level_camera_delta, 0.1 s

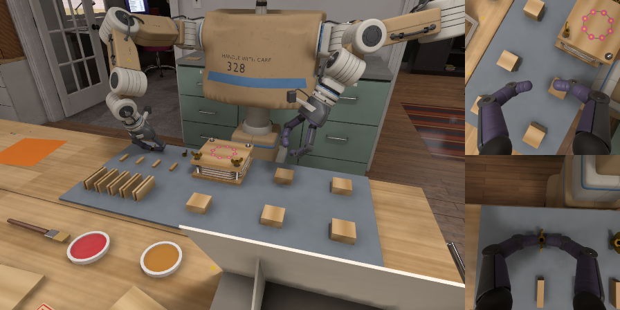R -272 472 851, 15 87 48, 95 0 -31, 9, tips 0 -15 130, 0 11 130. L 140 350 622, -48 87 -10, -22 0 98, 31, tips 0 24 130, 0 -23 130. Base. Camera 482, 0 50 87, 100 0 0

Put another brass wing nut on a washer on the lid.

R500499500500500500491t500502500i500497498 L500500500500500500501t500501501i500499500 B500500500
